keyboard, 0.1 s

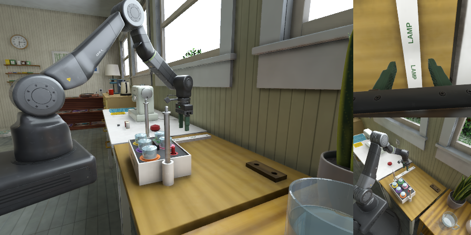R 34 222 901, 0 100 0, -40 0 92, 58. Base. Camera 298, 0 19 98, 100 1 0

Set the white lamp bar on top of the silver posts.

> f8
